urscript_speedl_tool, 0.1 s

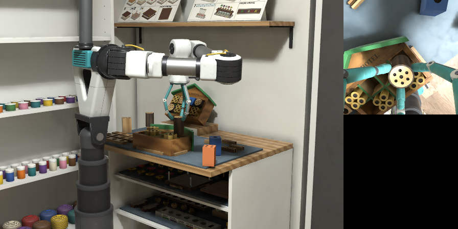R 31 373 2024, -1 100 0, -39 0 -92, 40, tips 0 -25 199, 23 14 200, -23 14 200. Base. Camera 1370, 0 18 98, 100 0 0

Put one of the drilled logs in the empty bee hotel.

speedl(in_tool([0.008, 0.003, 0.024, 0.00, 0.00, 0.00]), a=5)
rq_move(219)
set_thumb([0.000, 0.000, 0.000])
set_index([0.000, 0.000, 0.000])
set_middle([0.000, 0.000, 0.000])
set_base([0.000, 0.000, 0.00])
